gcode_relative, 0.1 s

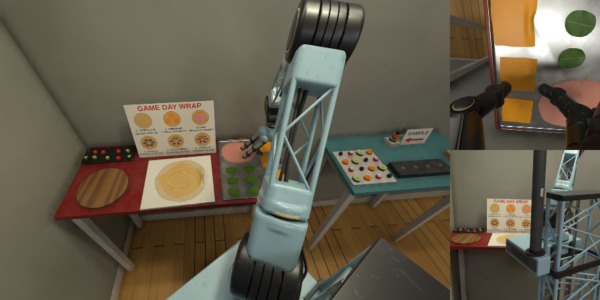R 467 -471 78, -2 -2 -100, 52 85 -3, 45, tips 0 -35 176, 30 124 157, 0 33 178, -30 124 157. Base. Camera 4 154 839, 56 -43 -71, -60 -80 0

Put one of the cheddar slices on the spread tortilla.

G91 G1 X0.7 Y0.0 Z-10.0 A0.0 B0.0 C0.0 S45.6
